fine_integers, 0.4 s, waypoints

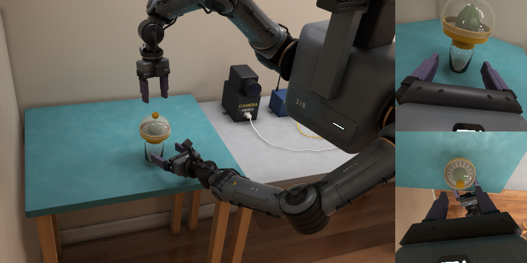R 344 -449 250, 0 18 -98, -100 2 0, 60. L 339 -371 69, 10 -98 -19, -99 -10 0, 94. Base. Camera 981 550 911, -53 -64 -55, -80 59 9
34371,-44942,24976,-21091,21418,1899,6042,33943,-37140,6878,14355,-12889,11781,9400,0,0,0

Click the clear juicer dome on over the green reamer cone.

33577,-47466,27919,-21091,21418,1899,6042,33489,-33056,7761,14317,-12882,11771,9400,-1,-2,0
